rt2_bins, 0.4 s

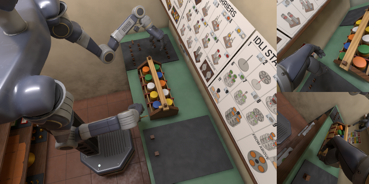R 337 -131 110, 31 -12 -94, 3 99 -11, 2, tips 15 34 124, 16 58 125, 7 45 63, -10 41 57, -22 41 52. L 554 274 190, 2 -13 -99, -81 58 -9, 41, tips 15 -19 125, 24 -75 126, 6 -74 125, -10 -40 66, -22 -39 60. Base. Camera 308 -485 944, 6 52 -85, 97 -22 -6

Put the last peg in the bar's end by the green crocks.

0 139 204 139 135 135 129 254 128 128 128 128 128 128 128 128 128 128 130 127 128 128 128 127 194 104 128 128 128 147 128 128 128 128 128 128 128 128 128 128 128 128 128 128 128 128 128 128
